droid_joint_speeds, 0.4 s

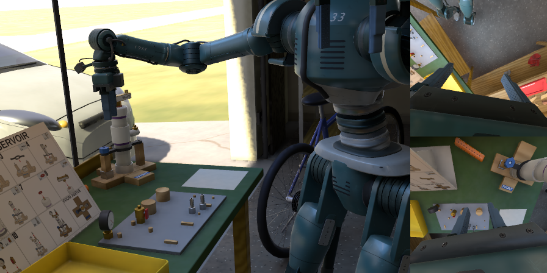R joints 57 61 -39 80 -109 107 46, 483 -462 260, 1 1 -100, -59 -80 -1, 41. L joints 144 68 -103 119 -53 112 -124, 300 292 482, 0 0 -100, 0 100 0, 110. Torso joints 465. Base. Camera 932 961 579, -45 -85 -26, -88 48 -6

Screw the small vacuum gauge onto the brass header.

[-0.03, -0.56, -0.10, -0.08, -0.33, -0.08, 1.68, 0.63, 0.00, 0.00, 0.00, 0.00, 0.00, 0.00, 0.00, 0.00, 0.000, 0.000, 0.000, 0.000]
